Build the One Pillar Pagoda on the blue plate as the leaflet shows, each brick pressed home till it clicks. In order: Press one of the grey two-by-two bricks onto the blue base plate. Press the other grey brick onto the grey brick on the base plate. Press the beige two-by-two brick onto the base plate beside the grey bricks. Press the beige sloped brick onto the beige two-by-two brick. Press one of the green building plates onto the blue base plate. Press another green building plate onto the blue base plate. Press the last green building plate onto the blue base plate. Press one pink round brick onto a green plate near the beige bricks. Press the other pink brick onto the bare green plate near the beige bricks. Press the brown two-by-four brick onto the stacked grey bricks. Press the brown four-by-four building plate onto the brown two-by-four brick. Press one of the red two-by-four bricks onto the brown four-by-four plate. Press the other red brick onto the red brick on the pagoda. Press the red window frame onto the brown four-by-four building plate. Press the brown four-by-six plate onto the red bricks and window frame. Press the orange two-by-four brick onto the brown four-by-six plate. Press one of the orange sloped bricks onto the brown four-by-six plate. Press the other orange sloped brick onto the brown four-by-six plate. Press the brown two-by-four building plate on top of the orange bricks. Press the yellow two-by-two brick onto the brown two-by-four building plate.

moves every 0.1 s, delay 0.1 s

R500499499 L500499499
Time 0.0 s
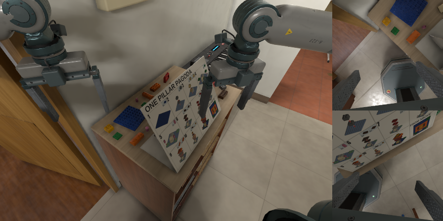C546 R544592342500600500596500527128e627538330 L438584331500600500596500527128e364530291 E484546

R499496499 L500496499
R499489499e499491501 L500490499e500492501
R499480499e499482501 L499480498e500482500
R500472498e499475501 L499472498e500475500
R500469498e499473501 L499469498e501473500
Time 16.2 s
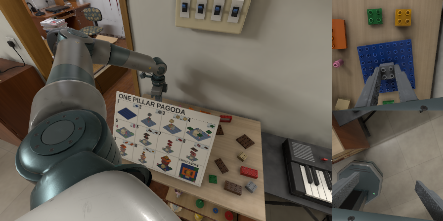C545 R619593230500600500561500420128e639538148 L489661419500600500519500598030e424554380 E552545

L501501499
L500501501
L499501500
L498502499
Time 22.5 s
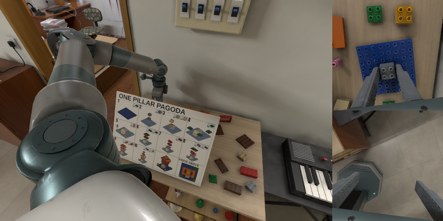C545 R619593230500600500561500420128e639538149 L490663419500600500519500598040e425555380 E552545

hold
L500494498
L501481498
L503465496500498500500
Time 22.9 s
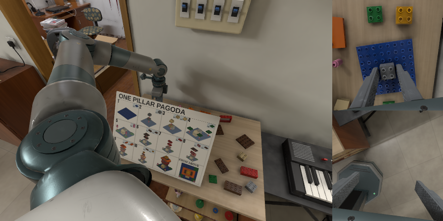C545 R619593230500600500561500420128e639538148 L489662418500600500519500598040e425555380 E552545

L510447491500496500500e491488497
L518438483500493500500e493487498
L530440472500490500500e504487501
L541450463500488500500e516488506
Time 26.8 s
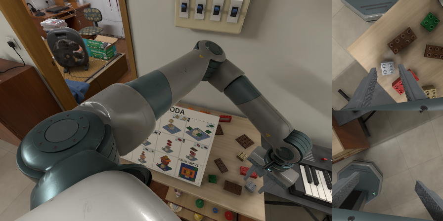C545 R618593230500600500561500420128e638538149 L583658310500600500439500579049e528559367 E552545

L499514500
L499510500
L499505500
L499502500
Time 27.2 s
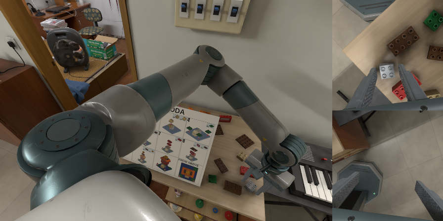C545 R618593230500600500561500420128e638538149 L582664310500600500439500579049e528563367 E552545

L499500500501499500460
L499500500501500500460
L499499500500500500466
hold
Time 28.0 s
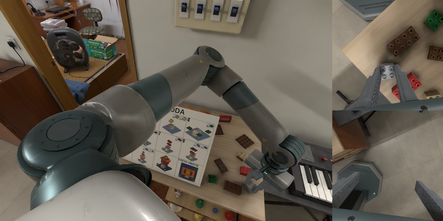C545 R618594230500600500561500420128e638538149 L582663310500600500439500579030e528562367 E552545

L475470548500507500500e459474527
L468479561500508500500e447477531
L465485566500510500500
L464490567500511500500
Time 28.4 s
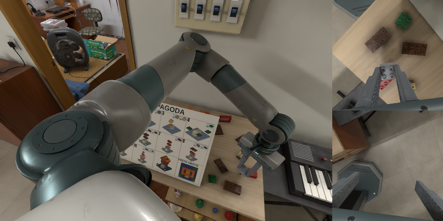C545 R618594230500600500561500420128e638538149 L575654325500600500444500583030e515554376 E552545

L464492567500512501500
L463493567501512501500e442490518
L462493566501513500500
L461491565501514500500
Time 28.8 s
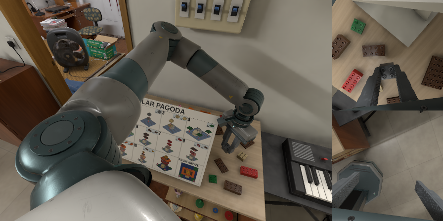C545 R618593230500600500561500420128e638538148 L563650348500600500456500590030e493550384 E552545

L460490564500514500500
L459489563500514500500
L457488561500515500500e448493502
L454487560501515500500
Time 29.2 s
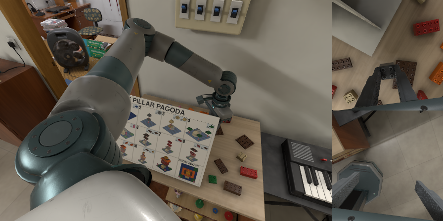C545 R618594230500600500561500420128e638539148 L550648371500600499472501596030e472549388 E552545

L451487557501515500500
L447487553501514501500
L444489550500514501500
L441491546500514501500e450500491
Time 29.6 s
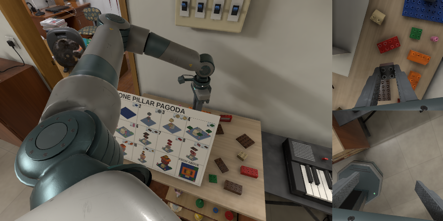C545 R618592230500600500561500421128e638538148 L533642391501600500490500599030e453546387 E552545

L438493543501513500500e451501489
L436496539501512500500
L434501537501512500500
L436511533500511501500
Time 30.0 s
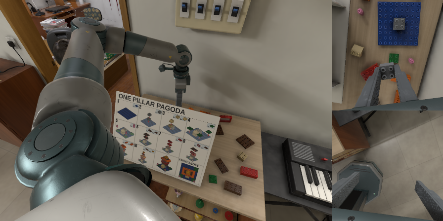C545 R619593230500600500561500420128e638538148 L512641407501600500505500600030e434547383 E552545

L441521529500509501500
L458530520500507501500
L474531512501505500500
L489522504
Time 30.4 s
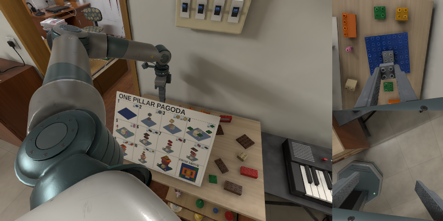C545 R619593230500600500561500420128e639538148 L492647418500600499517501599030e422551379 E552545

hold
L499502499
hold
hold
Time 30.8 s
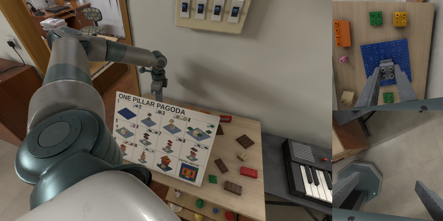C545 R619593230500600500561500420128e639538148 L489653419500600500519500598030e421552378 E552545

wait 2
L501498498
hold
L501498498
L501498498
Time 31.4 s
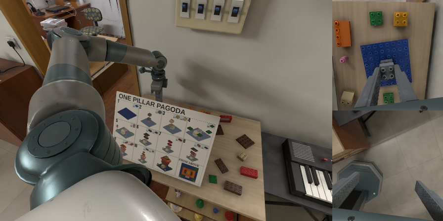C545 R619593230500600500561500420128e639538148 L489653419500600500519500598030e422552378 E552545

hold
hold
hold
L500504499
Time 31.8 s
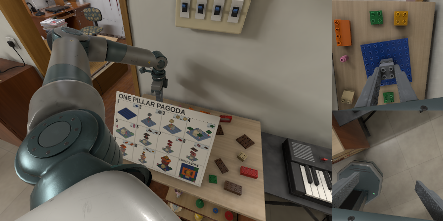C545 R619593230500600500561500420128e639538148 L490653419500600500519500598030e422552378 E552545

L499509498
L499512498
L499510498
hold
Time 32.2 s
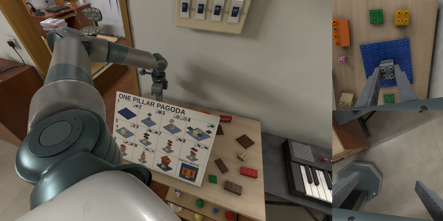C545 R619593230500600500561500420128e639538148 L490656418500600500519500598030e422553379 E552545

L500502498
L500500499
L500500500
L499500500
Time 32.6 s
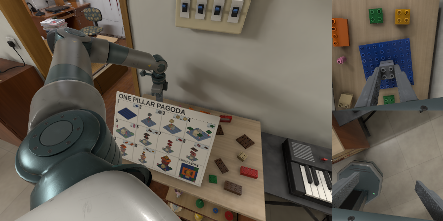C545 R619593230500600500561500420128e639538148 L490657418500600500519500598030e423553379 E552545

L498500499
L498503499
L498506499
L498508500
L497509500499500501500
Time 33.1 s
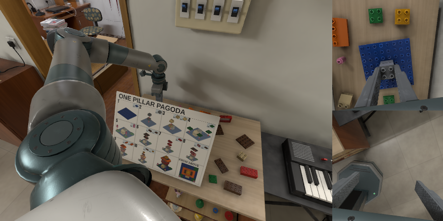C545 R619593230500600500561500420128e639538149 L490657419501600500519500598030e423553379 E552545

L497508500
hold
hold
hold
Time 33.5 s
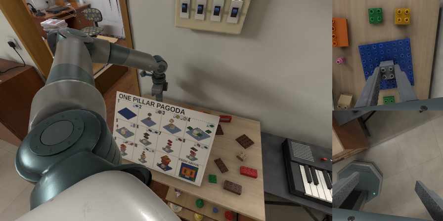C545 R619594230500600500561500420128e639539149 L490658419500600500519500598030e424554380 E552545

L498503499500500500500
L499500499500500500510
L500499499
hold
hold
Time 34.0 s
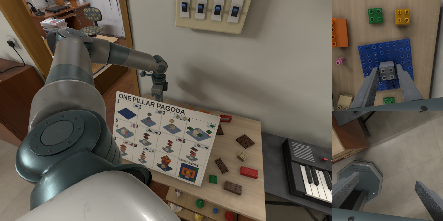C545 R619593230500600500561500420128e639538148 L490658418500600500519500598040e424554379 E552545

L501495497
L504485494e500494501
L510475489500501500500
L524469476500504500500
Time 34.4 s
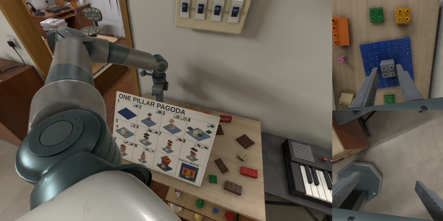C545 R619593230500600500561500420128e639538148 L491656418500600500520500598040e423553379 E552545

L539471462500507500500
L552475454500510500500
L559481452500511500500e540490514
L563486455500513500500e549490516
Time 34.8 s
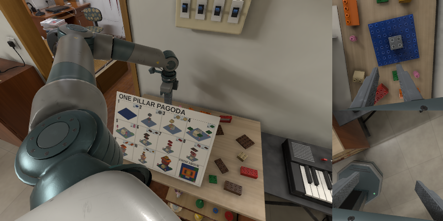C545 R619594230500600500561500420128e639539148 L504647406500600500528500596040e426551380 E552545

L565490457500514500504e558489516
L567492460500515500500e563490514
L568494461499515500500
L568495463499516500500
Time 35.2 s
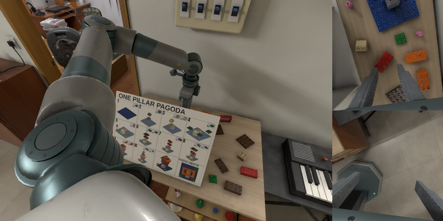C545 R619593230500600500561500420128e638538148 L527642391500600501544500590044e444546386 E552545

L568496462499516500503
L567498459500516499500
L565498456500516499500e573499496
L561499452500515499500e571497492
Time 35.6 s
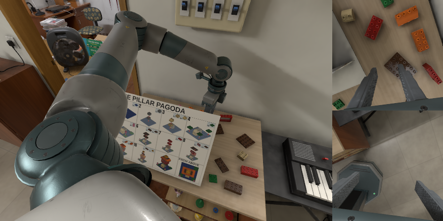C545 R618592230500600500561500420128e638538148 L551641378499600500560500580047e469544388 E552545

L559499449500514499500
L554504445500512499500
L551508443500510499503
L545518444500507499500
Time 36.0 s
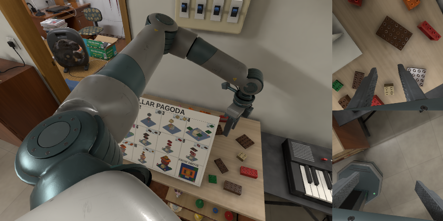C545 R618594230500600500561500420128e638538148 L571643360499600500573500569050e493545384 E552545

L538530449e557521478
L526537464e541523482
L515537479e527524487
L505525492e511517494
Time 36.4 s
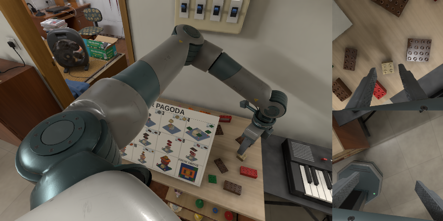C545 R618594230500600500561500420128e638538149 L584654344499600501576500565050e512551377 E552545

hold
L499502499
hold
hold
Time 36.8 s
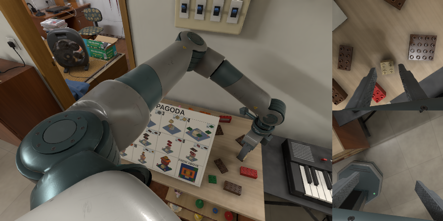C545 R618594230500600500561500420128e638539148 L585659342500600500576500566050e515555376 E552545

hold
hold
L498499501
L498499502
hold
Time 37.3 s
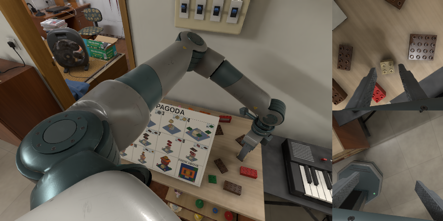C545 R618594230500600500561500420128e638539148 L585659343500600500576500566050e515555376 E552545

hold
hold
L498505500
L498512499
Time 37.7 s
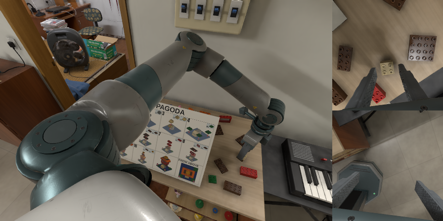C545 R618594230500600500561500420128e638539148 L585659343500600500576500566050e515555376 E552545

L498516499
L499514500
L499510500
L499505500
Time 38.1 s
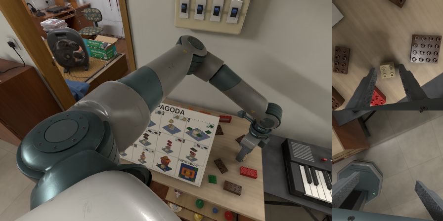C545 R618594230500600500561500420128e638539148 L585664343500600500576500566050e515558375 E552545

hold
L499500500500500500460
L499499500500500500460
L499499500500500500460
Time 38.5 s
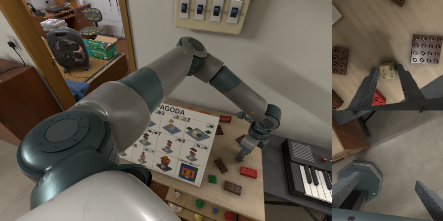C545 R618594230500600500561500420128e638539148 L585665343500600500576500566032e516559375 E552545

L499499500500500500490
L498498501500501500490
L493491506500501500490
L486483513500502500500
L473480528500505500500
